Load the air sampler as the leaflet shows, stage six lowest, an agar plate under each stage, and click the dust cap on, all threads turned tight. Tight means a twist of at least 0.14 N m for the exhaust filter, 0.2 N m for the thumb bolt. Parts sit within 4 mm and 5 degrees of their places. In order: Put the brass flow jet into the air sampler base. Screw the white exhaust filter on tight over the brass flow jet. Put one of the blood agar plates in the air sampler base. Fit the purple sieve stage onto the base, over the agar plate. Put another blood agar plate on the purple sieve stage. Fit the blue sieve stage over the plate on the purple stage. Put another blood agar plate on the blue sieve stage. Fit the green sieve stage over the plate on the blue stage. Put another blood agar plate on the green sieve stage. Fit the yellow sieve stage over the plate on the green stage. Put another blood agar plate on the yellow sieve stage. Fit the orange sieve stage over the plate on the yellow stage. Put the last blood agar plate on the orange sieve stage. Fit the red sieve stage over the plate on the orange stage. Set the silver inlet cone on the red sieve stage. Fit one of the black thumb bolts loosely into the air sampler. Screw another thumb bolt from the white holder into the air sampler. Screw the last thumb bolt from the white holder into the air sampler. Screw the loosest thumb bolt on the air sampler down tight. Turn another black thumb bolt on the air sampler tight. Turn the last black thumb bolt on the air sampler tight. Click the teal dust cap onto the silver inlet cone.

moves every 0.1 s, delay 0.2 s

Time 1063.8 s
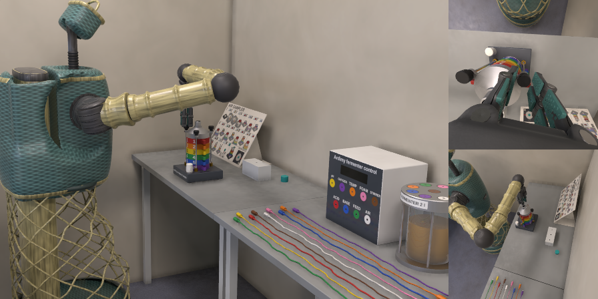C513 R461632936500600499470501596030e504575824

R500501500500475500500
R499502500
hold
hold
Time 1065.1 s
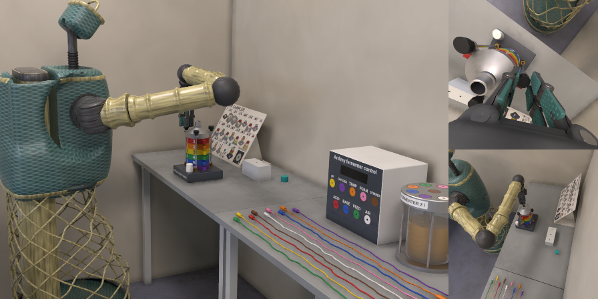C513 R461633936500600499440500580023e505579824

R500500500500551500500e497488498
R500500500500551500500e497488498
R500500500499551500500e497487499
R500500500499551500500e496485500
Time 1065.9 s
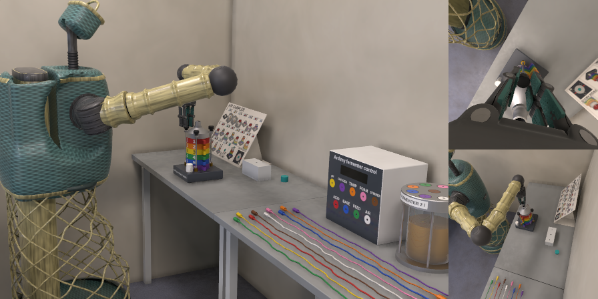C513 R461633936500600499578500562023e502569823

R500500500499551500500e495484500
R500500500500551500500e495486500
R500500500500551500500e494485500
R500500500500551500500e494484500
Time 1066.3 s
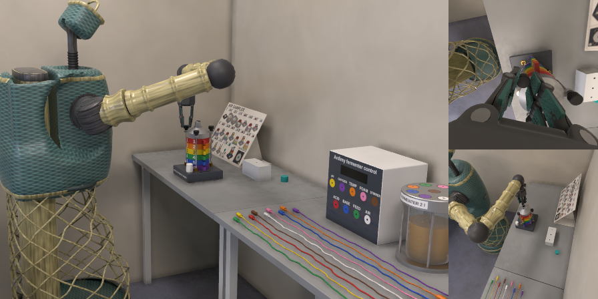C513 R461633936500600499599500489023e500562823

R500500500500551500500e493484501
R500500500500551500500e493483501
R500500500500551500500e492483501
R500500500500551500500e492483501
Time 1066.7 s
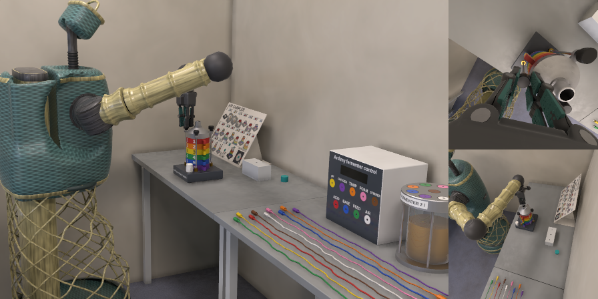C513 R461633936500600499563500423023e497555823

R500500500499553500500
R500500500499554500500e490479503
R500500500500554500500e490482503
R500500500500553500500e488479503
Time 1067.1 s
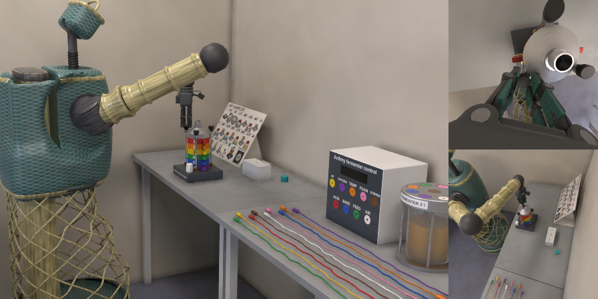C513 R461633936500600499489499401023e493547824

R500500500500552500500e487478504
R500500500499535500500
R500500500499514500500
hold
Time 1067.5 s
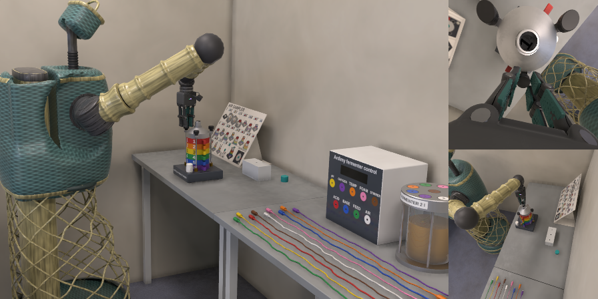C513 R461633936500600500423500436023e488538825

hold
R500500500500499500510
R500500500500499500507
R500500500500500500500
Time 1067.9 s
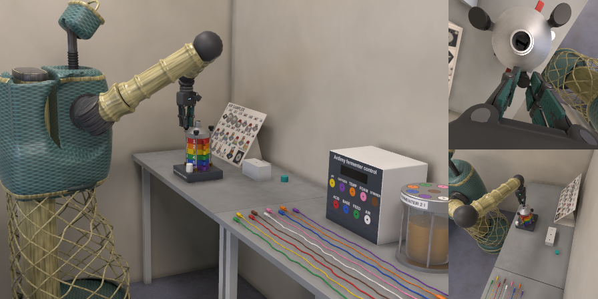C513 R461633936500600499419499441023e487536825

hold
R499500500500498500500
R499499500500481500500e506510498
R500498500500460500500e511519497
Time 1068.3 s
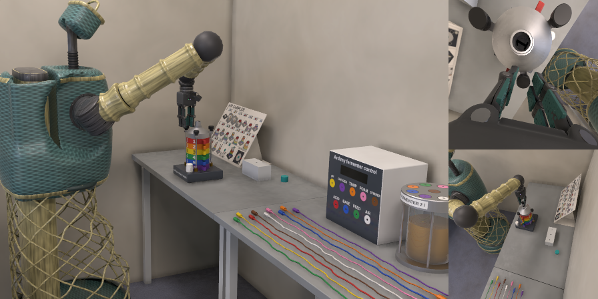C513 R461633936500600499420500440030e487536825

R501499500500450500500e512521497
R500500500500447500500e512521497
R499499501500446500500e511521498
R500500501500446500500e510520499
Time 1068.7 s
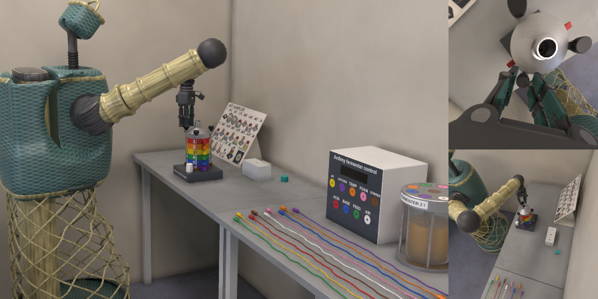C513 R461633936500600499467499406030e491543824

R500501500500448500500e509519499
R500500500500449500500e508518498
R500499500500449500500e508519499
R500500500500448500500
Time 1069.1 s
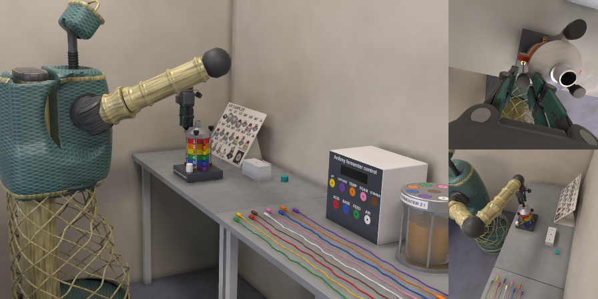C513 R461633936500600499546499411030e495551823

R500501500500449500500e506515500
R499500500500449500500e507517500
R500500500500449500500e506516500
R500500500500449499500e505514500
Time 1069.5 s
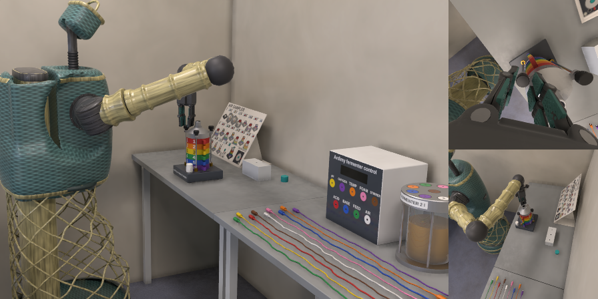C513 R461633936500600499595500469030e498559823

R499500501500449500500e505515501
R500500501500449500500e505515501
R500500500500449500500e505515500
R500500500500449500500
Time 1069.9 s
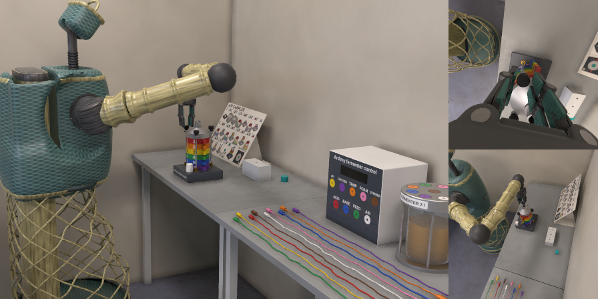C513 R461633936500600499589501545030e501566823

R500500500500449500500e504514501
R500500500500449500500
R500500500500449500500e503512501
R499499500500449500500e503514503
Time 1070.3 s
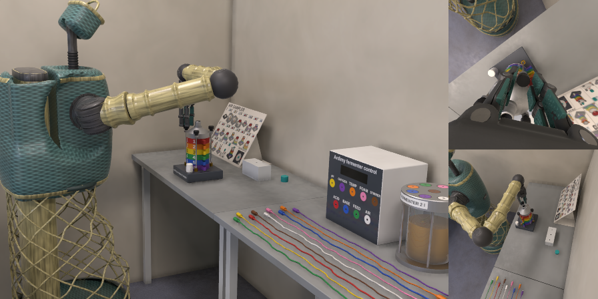C513 R461633936500600499532501595030e503572823

R499500500500449500500
R500501501500449500500e503512501
R500500501500451500500e503513502
R500501500500468500500
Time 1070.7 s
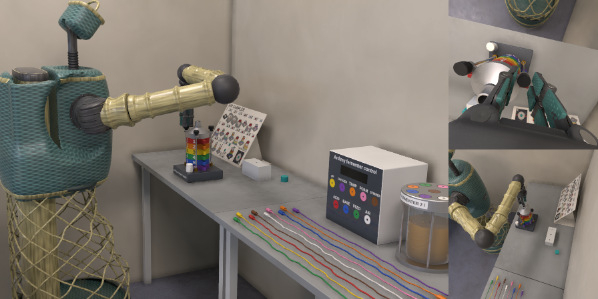C513 R461633936500600499457501590030e504577824

R500501500
hold
hold
R500500501500500500485
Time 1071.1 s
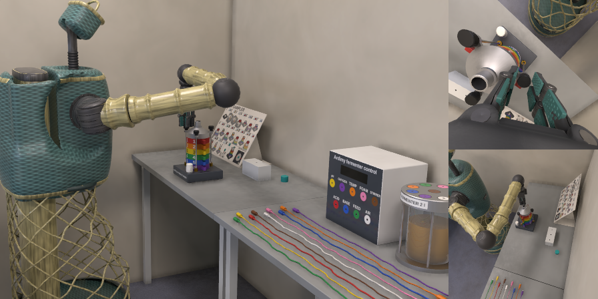C513 R461633936500600499426501567030e505580824

hold
R499500500
hold
R500500499500503500500
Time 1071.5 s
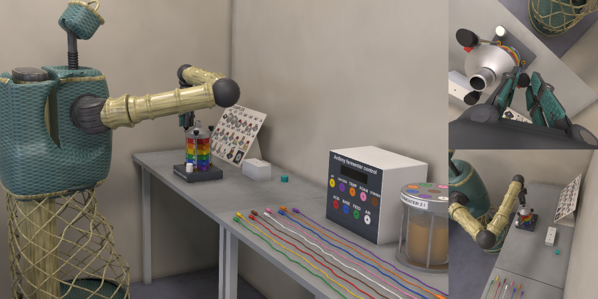C513 R461633937500600499426500567023e505580825

R500500499500520500500e499497500
R500500499500539500500e498493500
R500500499500549500500e497488499
R500500500500551500500e497488499
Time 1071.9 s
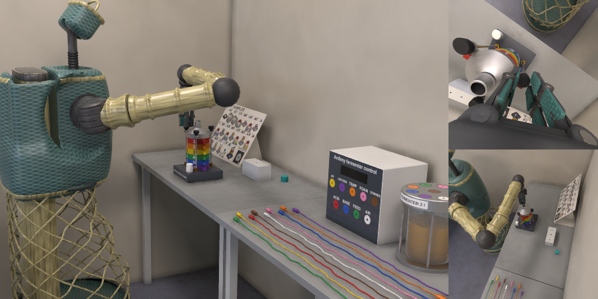C513 R461633937500600499442500581023e505580824

R500500500500551500500e497488499
R500500500500551500500e497488499
R500500500499552500500e497487499
R500500500499551500500
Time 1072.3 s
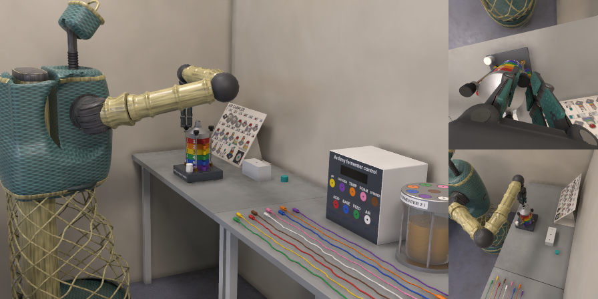C513 R461633936500600500514500599023e504575824

R500500500500551500500e496487500
R500500500500551500500
R500500500500551500500e496487499
R500500501500551500500
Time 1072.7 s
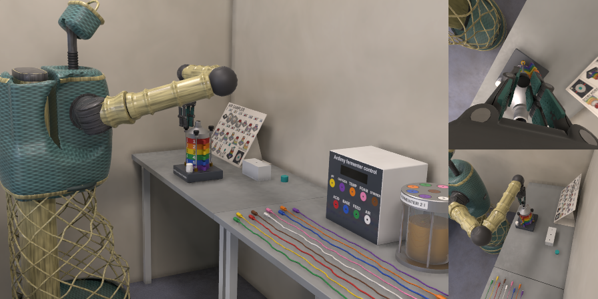C513 R461633936500600499580500560023e502569823

R500500501500551500500e495485501
R500500501500551500500e495487501
R500500501500551500500e495486501
R500500501500551500500
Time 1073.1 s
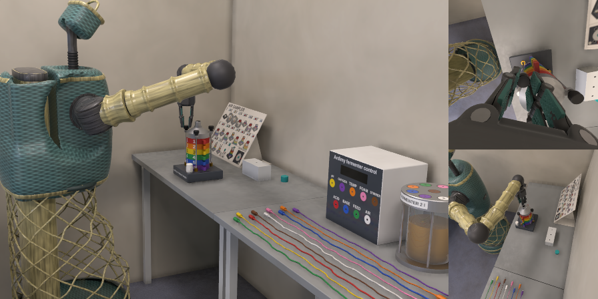C513 R461633936500600499599500487023e500563823

R500500501500551500500e493483501
R500500501500551500500e494486501
R501500501500551500500
R501500501500552500500e492481501
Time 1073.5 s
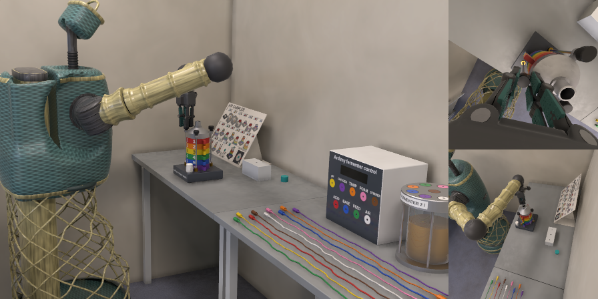C513 R461633936500600499562499421023e497556823

R500500501500553500500e492483501
R500501500500554500500e490481502
R500501500500554500500e489480503
R500501500500553500500e488479503
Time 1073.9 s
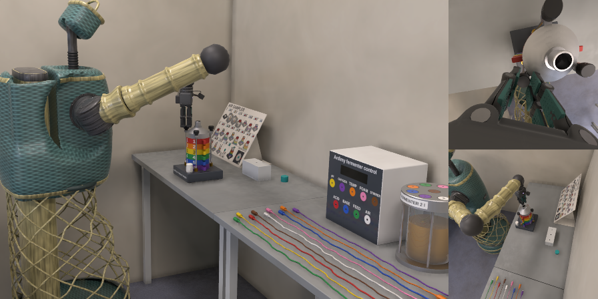C513 R461633936500600499487499401023e494548824

R500501500499550500500e488479504
R500501500499531500500
R500501500500511500500
hold
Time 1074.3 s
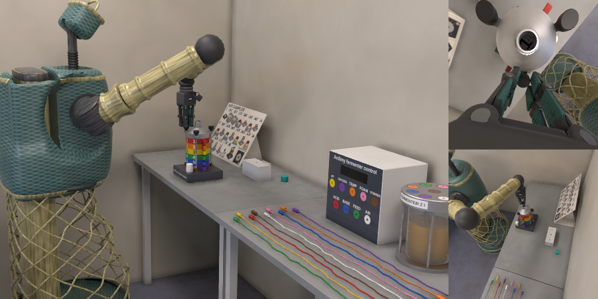C513 R461633936500600499423499436023e489539825

hold
R500500500500499500510
R500500500500499500507
hold
